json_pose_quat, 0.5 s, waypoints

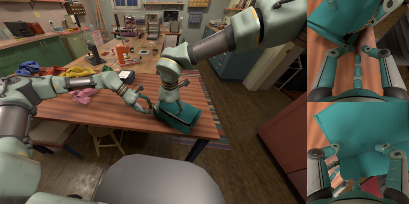R 463 -7 108, 18 -5 -98, -98 -14 -17, 80, tips 0 -48 146, 41 32 147, -41 15 146. L 468 94 66, -6 -74 -67, -88 -27 38, 20, tips 0 18 147, 16 -9 147, -15 -9 146. Base. Camera 108 13 468, 72 10 -68, 14 -99 0
{"right": {"position": [0.463, -0.007, 0.108], "rotation": [0.042, -0.749, 0.656, -0.085], "gripper": 0.080, "thumb": [0.000, -0.048, 0.146], "index": [0.041, 0.032, 0.147], "middle": [-0.041, 0.015, 0.146]}, "left": {"position": [0.468, 0.094, 0.066], "rotation": [0.361, 0.775, -0.483, 0.189], "gripper": 0.020, "thumb": [0.000, 0.018, 0.147], "index": [0.016, -0.009, 0.147], "middle": [-0.015, -0.009, 0.146]}, "base": [0.000, 0.000, 0.000]}

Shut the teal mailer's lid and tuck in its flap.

{"right": {"position": [0.486, -0.028, 0.187], "rotation": [-0.136, -0.742, 0.632, -0.178], "gripper": 0.081, "index": [0.042, 0.025, 0.147], "middle": [-0.042, 0.023, 0.147]}, "left": {"position": [0.468, 0.095, 0.066], "gripper": 0.021, "index": [0.016, -0.010, 0.147], "middle": [-0.016, -0.009, 0.147]}, "base": [0.000, 0.000, -0.001]}
